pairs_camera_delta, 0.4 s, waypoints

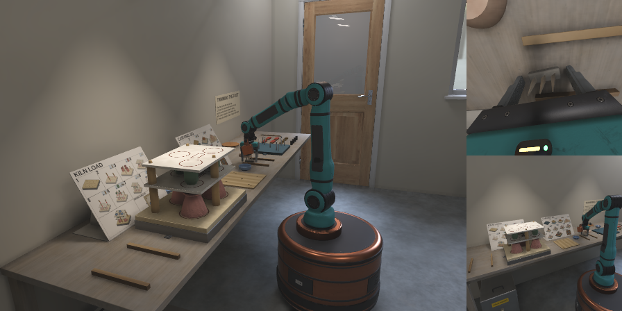R 108 28 2211, 3 96 27, 96 5 -26, 84. Base. Camera 648, -3 -96 -27

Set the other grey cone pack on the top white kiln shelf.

position x=+0 y=+1 z=+0 rotation rx=-0.1 ry=+0.0 rz=-0.1 grip=-35 | base forward=+0 left=+0 turn_left=+0.0
